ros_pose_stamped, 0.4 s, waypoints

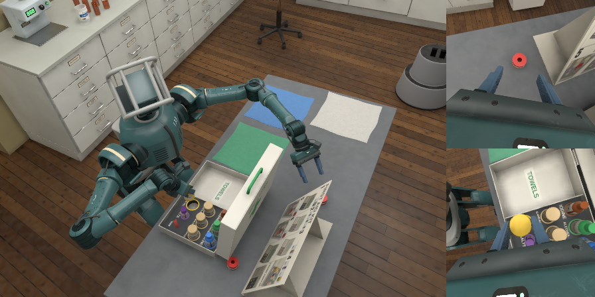R 304 -120 146, -1 50 -86, 100 1 -1, 42. L 684 224 102, 57 -28 -77, -44 -90 0, 70. Base. Camera 991 -715 1343, -42 52 -74, 82 56 -8
right_pose: {position: {x: 0.3042, y: -0.1201, z: 0.1463}, orientation: {x: -0.682, y: -0.684, z: -0.181, w: 0.187}}
right_gripper: {position: 0.0416}
left_pose: {position: {x: 0.6840, y: 0.2237, z: 0.1021}, orientation: {x: 0.916, y: -0.211, z: 0.331, w: 0.077}}
left_gripper: {position: 0.0704}
base: {forward: 0.0000, left: 0.0000, turn_left: 0.000}

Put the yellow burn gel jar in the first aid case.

right_pose: {position: {x: 0.3052, y: -0.1151, z: 0.1063}, orientation: {x: -0.682, y: -0.683, z: -0.183, w: 0.188}}
right_gripper: {position: 0.0317}
left_pose: {position: {x: 0.7256, y: 0.2045, z: 0.0811}, orientation: {x: 0.915, y: -0.211, z: 0.334, w: 0.077}}
base: {forward: -0.0001, left: 0.0001, turn_left: 0.000}
